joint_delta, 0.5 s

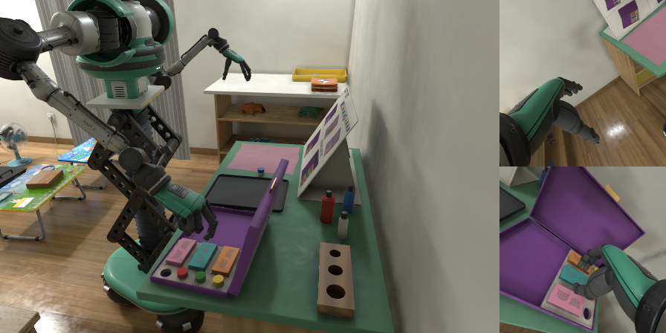R joints 85 105 -125 97 56 -7 34, 331 -579 877, 10 -1 -99, 97 -21 10, 35, tips 15 22 124, 24 72 125, 7 72 125, -10 40 66, -21 39 59. L joints -14 26 43 129 53 -93 -19, 330 420 1025, 0 1 -100, -98 18 1, 96, tips 15 12 123, 21 -106 124, 4 -106 125, -13 -107 122, -28 -104 102. Torso joints 365. Base. Camera 499 -1200 1358, -6 89 -45, 100 6 -2

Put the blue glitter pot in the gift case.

R583507437535363457619501t500500500m500499500r500500499l500500499 L497498498498498504497500 T502 B500500500
